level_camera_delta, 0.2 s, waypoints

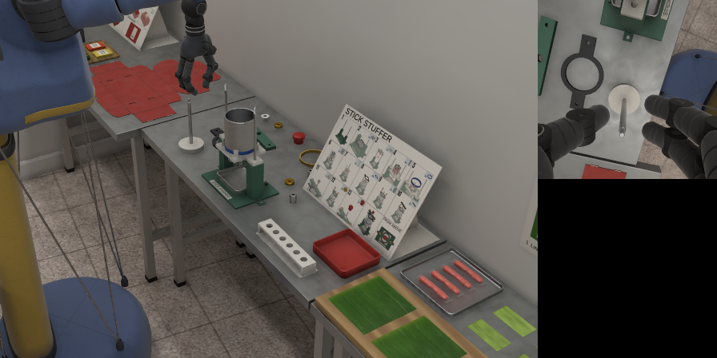R -215 1066 2132, 1 100 -1, -73 0 -69, 34, tips 0 -30 177, 15 27 178, -15 27 178. Base. Camera 1330, 1 56 83, 100 -1 0

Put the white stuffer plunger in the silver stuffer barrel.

R473522535501499499493t500504500i500497500m500497500 B500500500
